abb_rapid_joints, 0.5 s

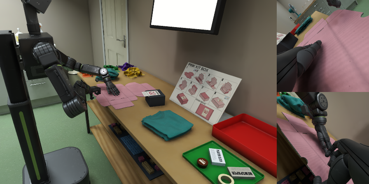R joints 15 39 -71 127 -26 -59 70, 370 -21 785, 33 21 -92, 87 32 39, 31, tips 13 9 91, 13 69 91, 5 37 62, -8 34 55, -18 33 50. L joints 41 26 -61 72 91 -53 -66, 506 43 731, 2 -16 -99, -8 98 -16, 29, tips 46 -87 62, 20 -124 77, 2 -134 79, -16 -125 78, -34 -104 71. Torso joints 704. Base. Camera -6 -1306 1379, 45 80 -40, 87 -49 0
T_ROB_R: MoveAbsJ [15.2,38.6,-71.4,126.5,-25.6,-59.0,70.0], vmax, fine, tool0;
T_ROB_R: g_MoveTo 31.0;
T_ROB_R: Set_thumb [13.0,9.4,90.8];
T_ROB_R: Set_index [12.7,69.4,91.5];
T_ROB_R: Set_middle [4.9,36.6,62.4];
T_ROB_R: Set_ring [-8.2,33.9,55.2];
T_ROB_R: Set_little [-17.9,33.1,50.2];
T_ROB_L: MoveAbsJ [41.5,26.4,-60.7,72.0,90.6,-52.7,-65.5], vmax, fine, tool0;
T_ROB_L: g_MoveTo 28.8;
T_ROB_L: Set_thumb [46.2,-87.3,62.2];
T_ROB_L: Set_index [20.2,-123.6,77.4];
T_ROB_L: Set_middle [2.0,-133.9,78.8];
T_ROB_L: Set_ring [-15.7,-125.1,77.6];
T_ROB_L: Set_little [-33.8,-103.9,71.1];
Set_torso [704.2];
Set_base [0.0,0.0,0.0];

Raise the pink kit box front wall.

T_ROB_R: MoveAbsJ [15.1,38.4,-71.4,126.3,-25.8,-58.8,70.1], vmax, fine, tool0;
T_ROB_R: g_MoveTo 31.1;
T_ROB_R: Set_thumb [13.0,9.2,90.8];
T_ROB_R: Set_index [12.6,69.6,91.5];
T_ROB_R: Set_middle [4.9,36.6,62.5];
T_ROB_R: Set_ring [-8.8,33.9,55.0];
T_ROB_R: Set_little [-17.7,33.1,50.3];
T_ROB_L: MoveAbsJ [41.9,25.3,-62.0,69.7,89.4,-53.5,-65.9], vmax, fine, tool0;
T_ROB_L: g_MoveTo 14.7;
T_ROB_L: Set_thumb [45.6,-88.1,62.3];
T_ROB_L: Set_index [28.1,-120.6,79.1];
T_ROB_L: Set_middle [6.6,-118.6,96.1];
T_ROB_L: Set_ring [-13.2,-114.8,88.5];
T_ROB_L: Set_little [-33.7,-104.3,70.7];
Set_torso [703.4];
Set_base [-0.1,-0.2,0.0];
